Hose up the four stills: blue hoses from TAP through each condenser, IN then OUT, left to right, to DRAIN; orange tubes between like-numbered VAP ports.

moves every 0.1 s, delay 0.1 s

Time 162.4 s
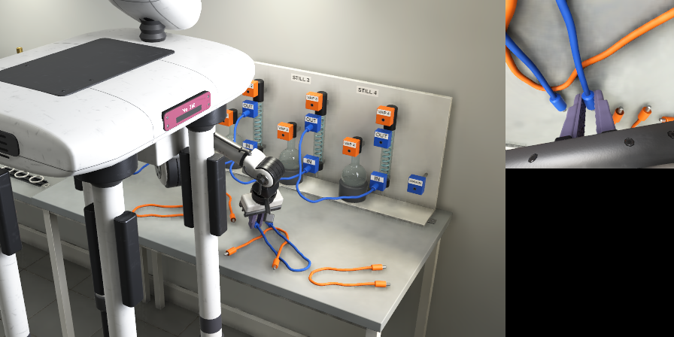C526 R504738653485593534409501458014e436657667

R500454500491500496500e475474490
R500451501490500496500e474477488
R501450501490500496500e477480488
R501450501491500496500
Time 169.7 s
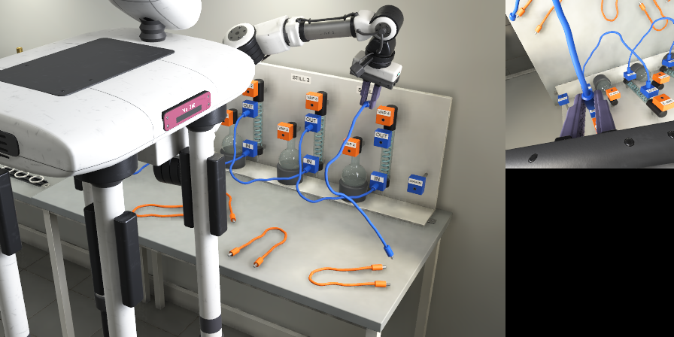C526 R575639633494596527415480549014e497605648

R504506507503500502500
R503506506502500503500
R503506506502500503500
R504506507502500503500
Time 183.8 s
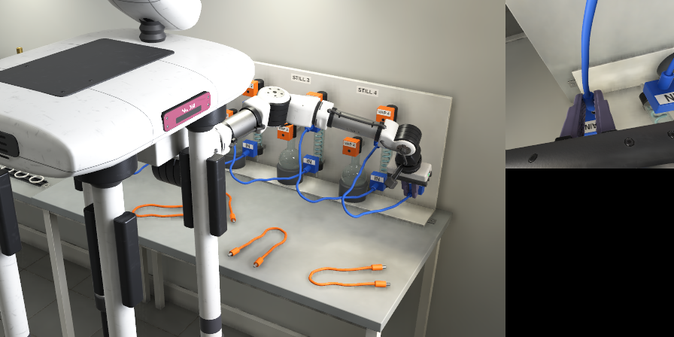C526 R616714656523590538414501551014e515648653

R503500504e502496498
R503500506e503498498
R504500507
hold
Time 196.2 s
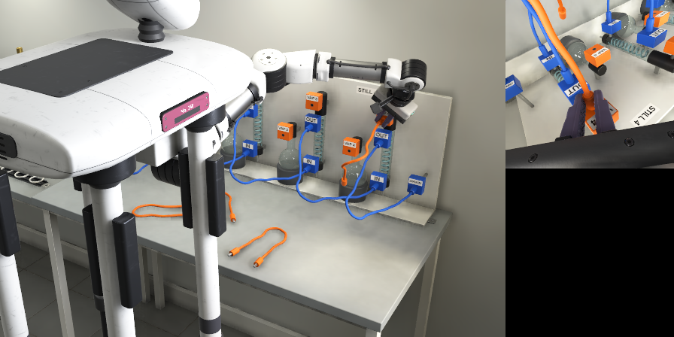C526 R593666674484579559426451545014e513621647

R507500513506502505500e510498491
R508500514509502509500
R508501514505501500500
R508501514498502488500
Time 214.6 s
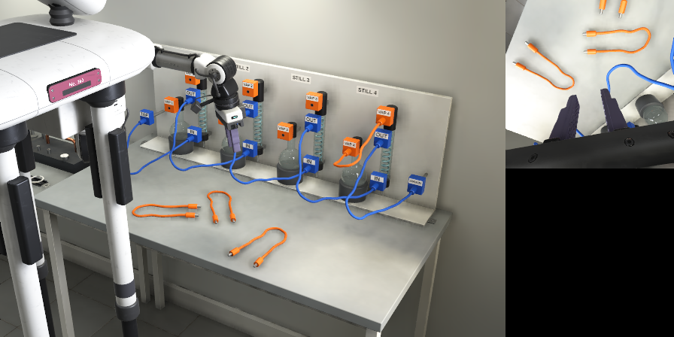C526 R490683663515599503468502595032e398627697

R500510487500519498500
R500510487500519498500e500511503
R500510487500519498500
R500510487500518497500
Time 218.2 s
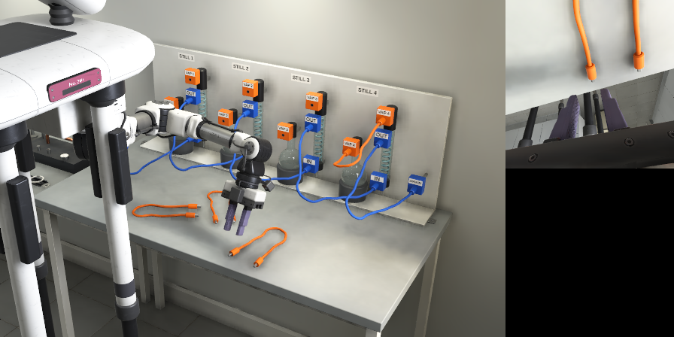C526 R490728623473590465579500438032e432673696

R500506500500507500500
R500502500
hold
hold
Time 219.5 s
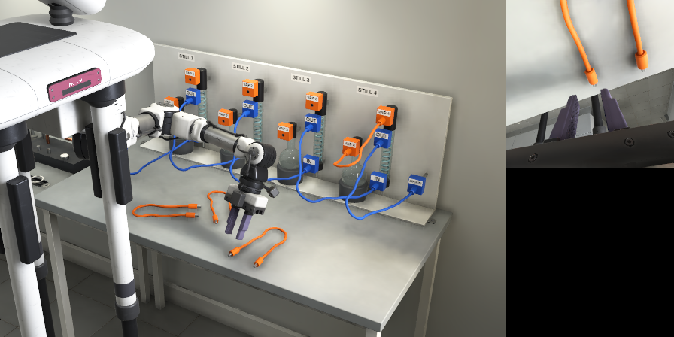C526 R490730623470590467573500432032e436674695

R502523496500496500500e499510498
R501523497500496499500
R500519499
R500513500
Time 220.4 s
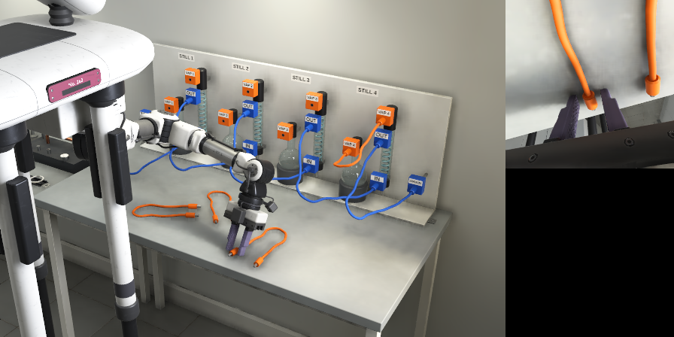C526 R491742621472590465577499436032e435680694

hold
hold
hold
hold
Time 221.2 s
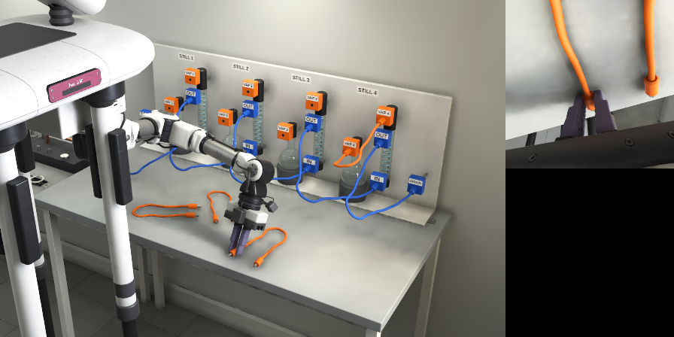C526 R491742621473590466577499437014e435680694

R503462503502490496500e490481508
R504463504503485494500e485480509
R504468505504483494500e485481508
R505474505504483494500e485484507
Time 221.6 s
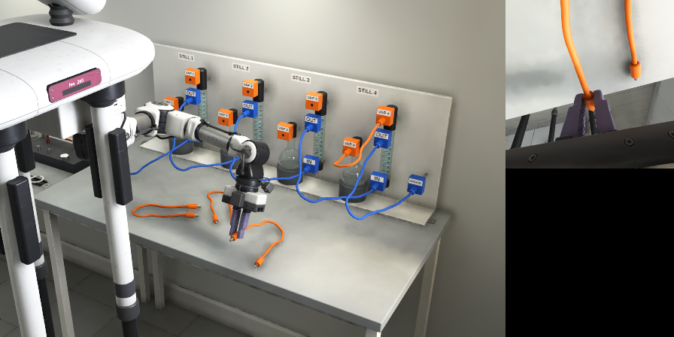C526 R492728622483592465586497448014e431673697

R505478505504483494500
R505479506505483494500
R506480505505483494500
R506481505506483495500
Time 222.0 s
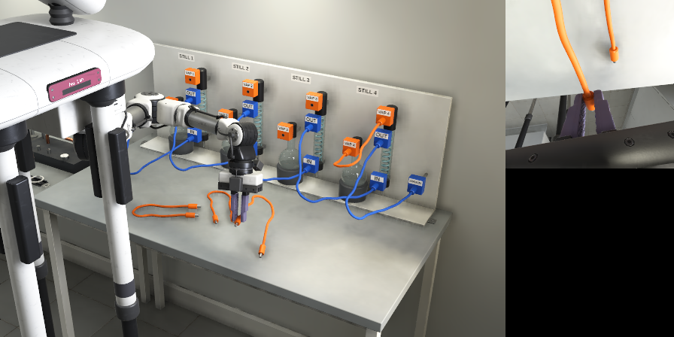C526 R494717625499595470596491472014e425666699

R505481505506482496500
R505481506506482496500e499479502
R505481506506483496500e501478501
R506481507506483496500e504479500
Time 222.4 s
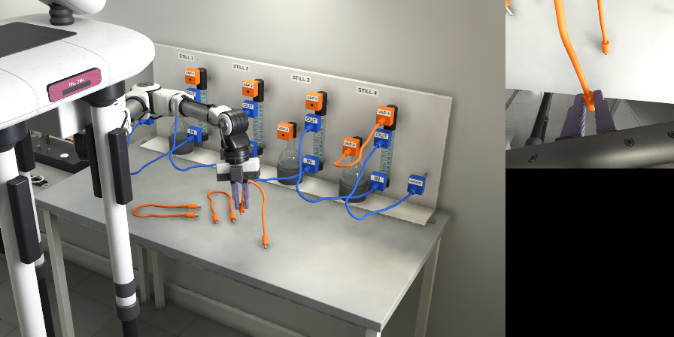C526 R497709627513597480599486497014e424659700

R506481507506482497500e507479498
R507482507506482497500e508480498
R507482507505482498500e509480497
R507482508505482498500e508479497
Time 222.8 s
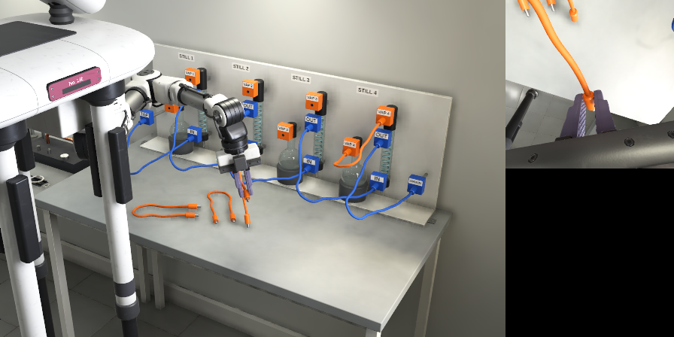C526 R499701630521598493596481522014e426650700

R507482509505482498500e508477496
R507482509505482498500
R507482510504482498500
R508483510504482499500
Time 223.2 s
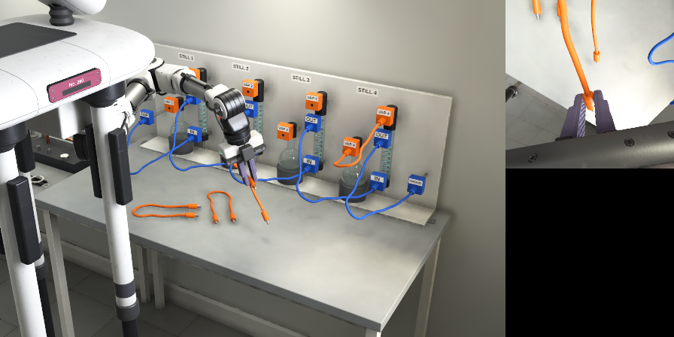C526 R502693633524597506586476545014e429641698

R508484511504481499500
R509484511504481498500
R509484511503482498500
R509484513503482498500e506482493
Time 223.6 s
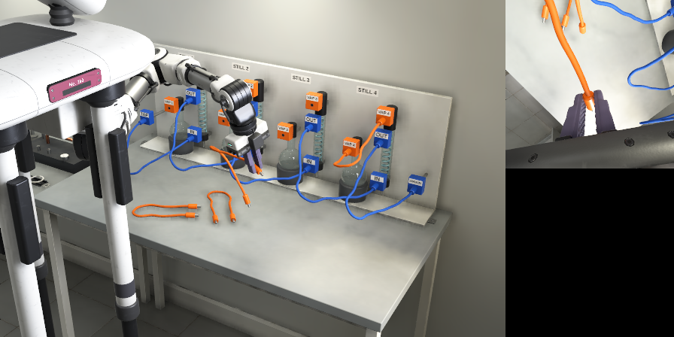C526 R506686638523596518569471566014e433633695

R509485513503481498500e506482493
R509485513502481498500e506485493
R510485514502482497500e505487494
R510486515502482497500e505488494
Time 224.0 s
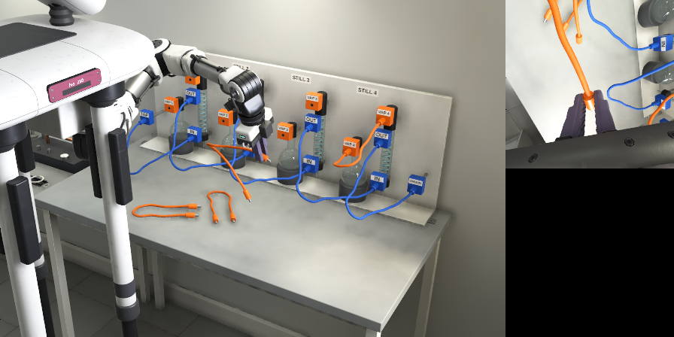C526 R510679644519594527547467582014e436626692

R510487515502482497500e505488494
R511487515502482496500e505489493
R511487516502481496500e506490493
R511488516502481496500e505491494
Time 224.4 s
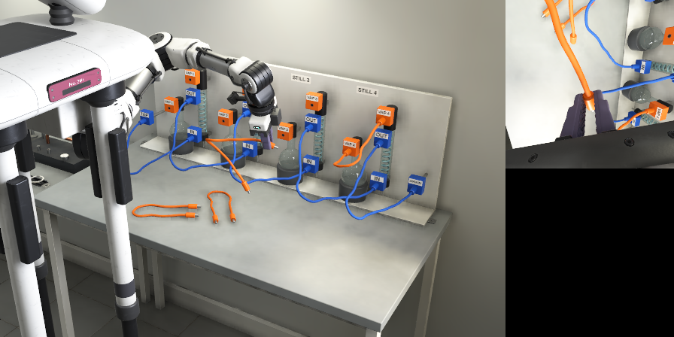C526 R514673650515593534522463590014e438621690

R511488516503482495500
R511488517503483495500
R512489518503483495500
R512490518503482494500
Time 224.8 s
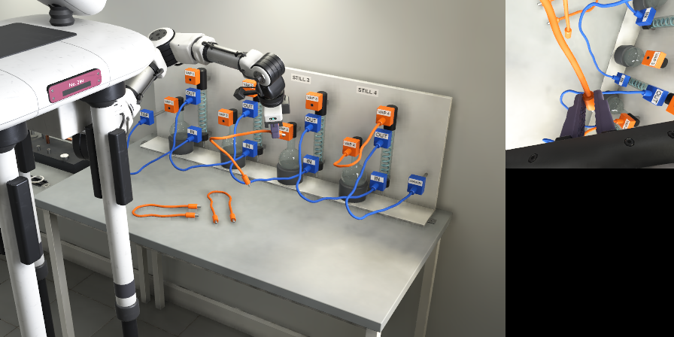C526 R519668657511591541494460591014e440618687

R512489518504482494500
R512489518505482495500e509490491
R512490518505483496500e510490490
R512490518505483496500
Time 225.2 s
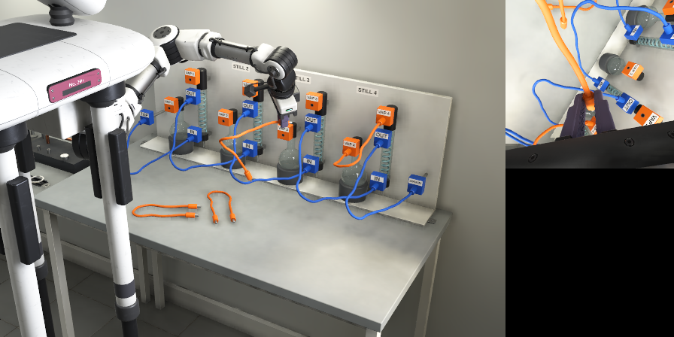C526 R524663666506588548466457583014e444615684

R512489518505482496500
R512489518505482496500
R512490518506483496500
R512492519506483497500
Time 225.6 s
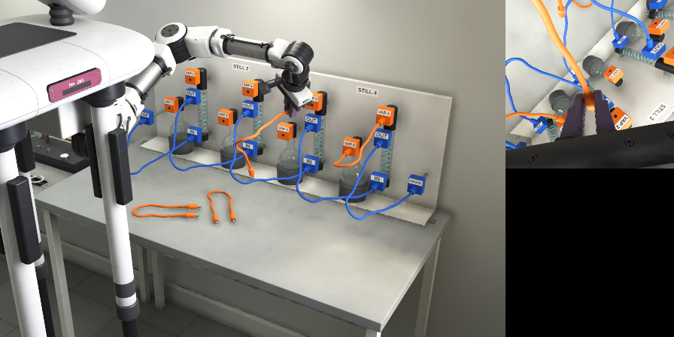C526 R529658674497584554443454568014e450613680

R515497524506484498500e518502488
R518505528505486498500e519506489
R518514528504491498500e516512495
R516521526e512515500
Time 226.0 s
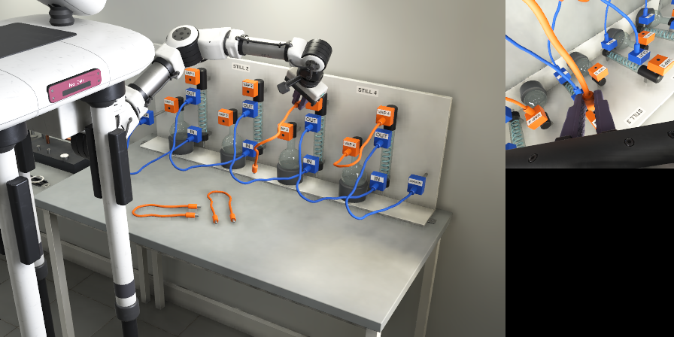C526 R536657684486580559427451548014e458614675

R513521523e508514502
R510517518e506512502
R506509509e504506500
R502503503
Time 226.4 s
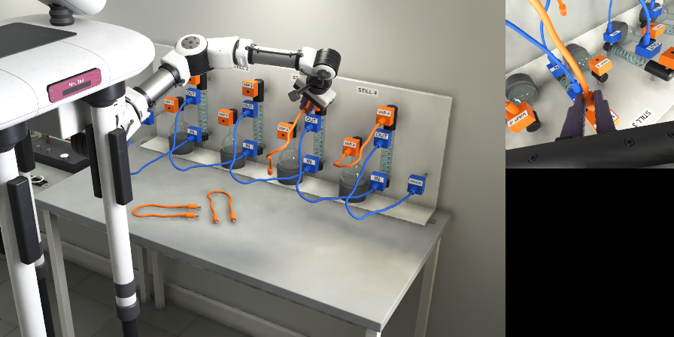C526 R541666694484579560425451545014e462620675

hold
hold
hold
hold
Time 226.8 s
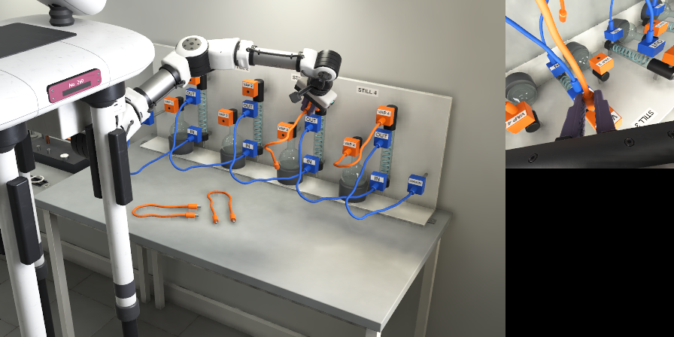C526 R542666695485579560425451545014e462620675

R500500505
R500500510
R500500511499500501500
R501500508
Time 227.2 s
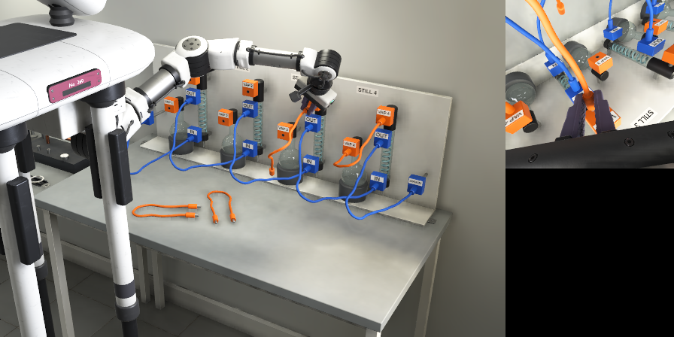C526 R542666697485579560425451545014e462621676

R502500505500500500500
R503500504
R503500505
R503500505
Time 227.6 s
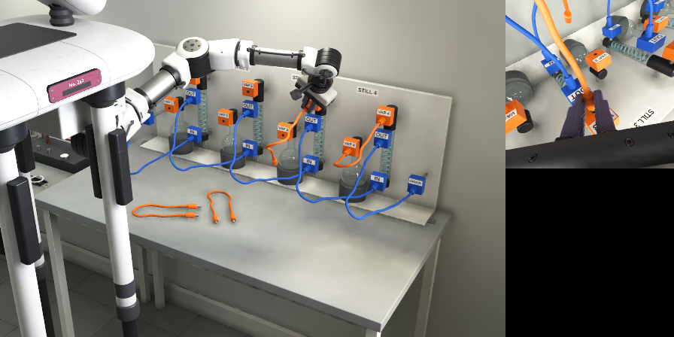C526 R543666700484579559425451545014e463621676

R503500506
R504500507
R504500507
hold
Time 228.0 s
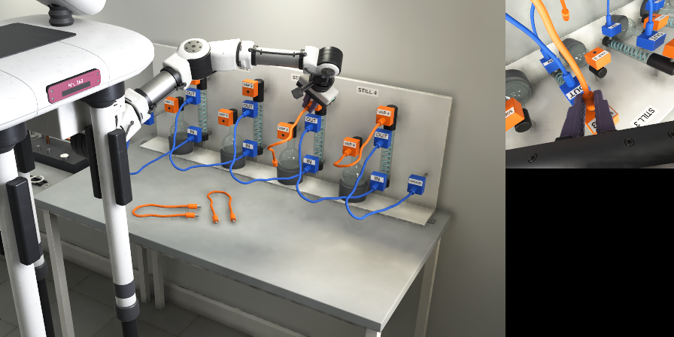C526 R543666701484579559425451545014e464622675

hold
hold
R503501506
R504501508502501500500
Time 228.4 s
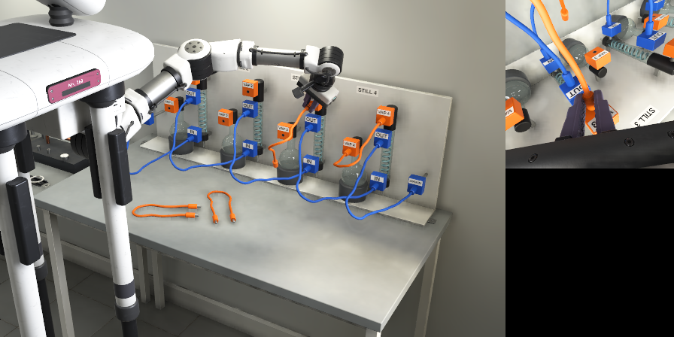C526 R544666701483579558426451545014e464622675

R506501512503501502500
R508501514504501503500
R508501514501501496500
R508501513498502488500e485495512
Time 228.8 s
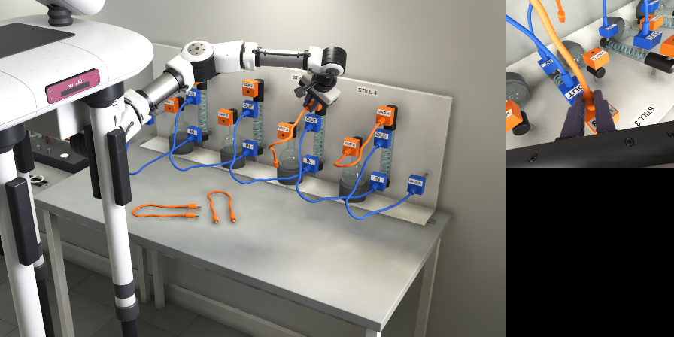C526 R544666702479578559428447545014e467624673

R506501511500502492500
R505501511504501500500
R505501511505501502500
hold
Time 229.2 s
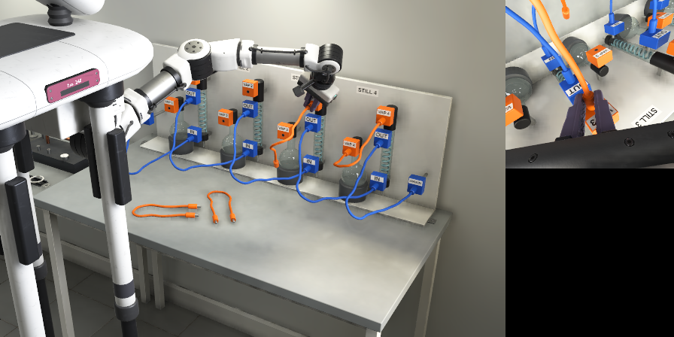C526 R544666702484581557425452546014e465623675

hold
R502501505
R499501500
R498500499
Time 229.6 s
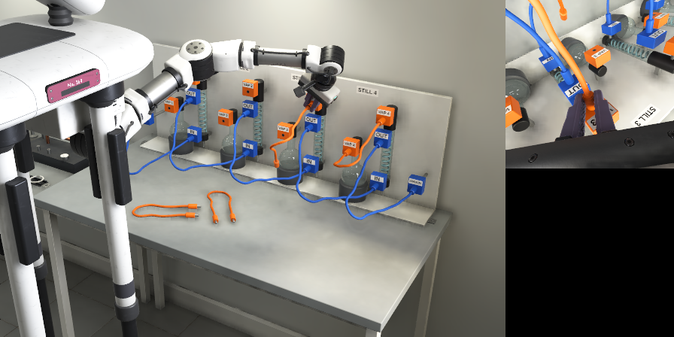C526 R544666702483579558426451545014e465623674

R498500499
hold
hold
hold
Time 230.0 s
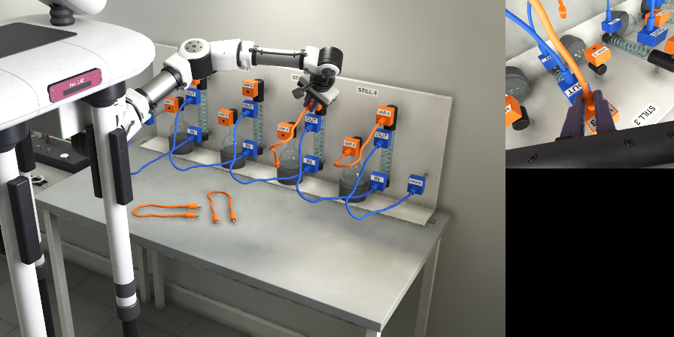C526 R544666703485579560425451545014e463622675

hold
R498500498500499501518
hold
hold
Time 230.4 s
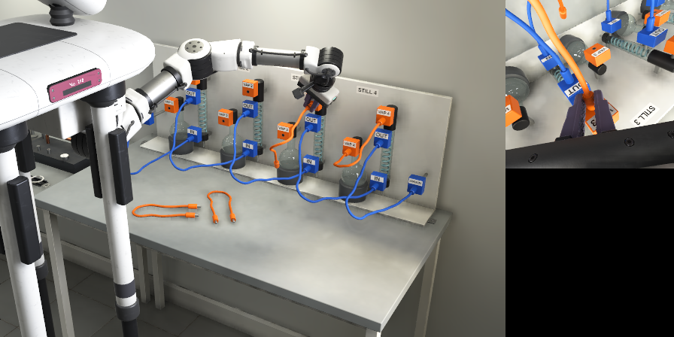C526 R544666703485579560425451545014e464622675

R499500499499500500500
hold
R500501501500500500500
R500495495
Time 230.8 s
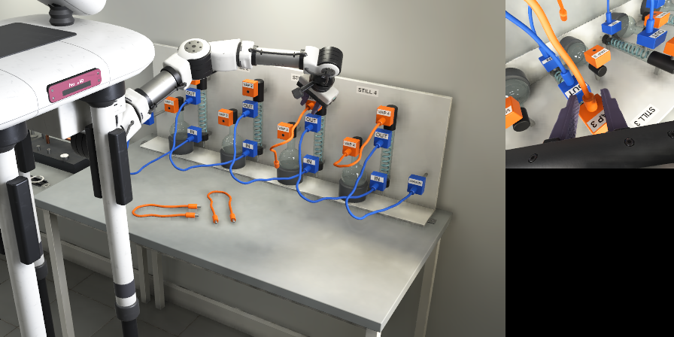C526 R544666702484579559425451545032e463622675

R500487486
R494484474497498499500e498488496
R483488464494495498500e490487502
R471497460490492497500e482491510
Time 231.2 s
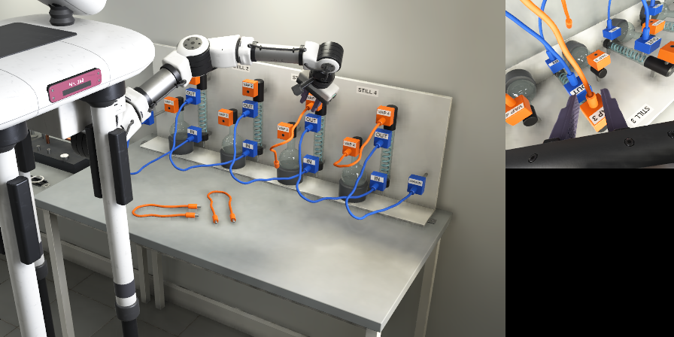C526 R542662694484581557424453545032e463619674

R462507461488490497500
R458512462487489496500
R458514461486488495500e469505523
R458514461486488494500e468507522
